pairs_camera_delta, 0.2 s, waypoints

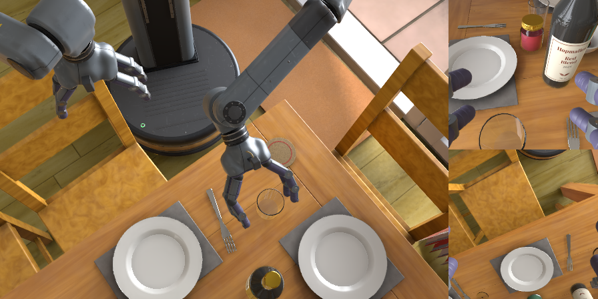R -254 -114 984, -1 33 94, 97 -22 9, 151, tips 22 -87 176, 22 87 176, -22 87 176, -22 -87 176. L 100 134 1125, 39 87 30, -89 44 -13, 109, tips 22 64 176, 22 -64 176, -22 -64 176, -22 64 176. Camera 1282, 1 -33 -94

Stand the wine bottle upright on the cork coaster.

R: position x=+0 y=+0 z=+0 rotation rx=+0.1 ry=+0.1 rz=+0.0 | L: position x=-17 y=+46 z=-13 rotation rx=-5.5 ry=+1.5 rz=-3.2 grip=+1 thumb thumb_x=+0 thumb_y=+0 thumb_z=+0 index index_x=+0 index_y=+0 index_z=+0 middle middle_x=+0 middle_y=+0 middle_z=+1 ring ring_x=+0 ring_y=+0 ring_z=+1
